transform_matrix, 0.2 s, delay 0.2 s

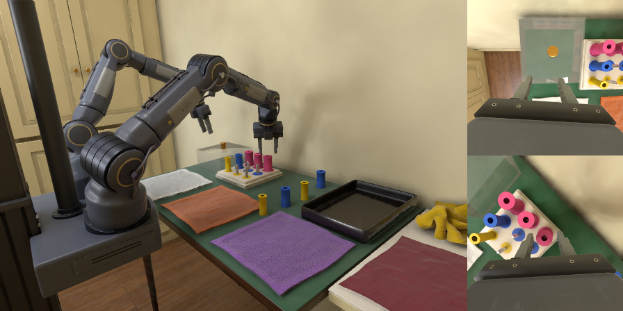R 683 -51 114, 22 26 -94, 76 -65 0, 48. L 595 256 178, 26 -2 -97, -9 -100 0, 53. Base. Camera -96 -868 412, 57 77 -27, 79 -61 -7
right matrix: 0.614 0.758 0.219 0.683 0.713 -0.652 0.259 -0.051 0.339 -0.003 -0.941 0.114; gripper: 0.048
left matrix: 0.962 -0.090 0.259 0.595 -0.086 -0.996 -0.025 0.256 0.260 0.001 -0.966 0.178; gripper: 0.053
base: 0.000 0.000 0.000

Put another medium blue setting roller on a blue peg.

right matrix: 0.715 0.651 0.255 0.695 0.612 -0.759 0.221 -0.097 0.337 -0.003 -0.941 0.125
left matrix: 0.962 -0.090 0.259 0.595 -0.086 -0.996 -0.024 0.256 0.260 0.001 -0.966 0.178
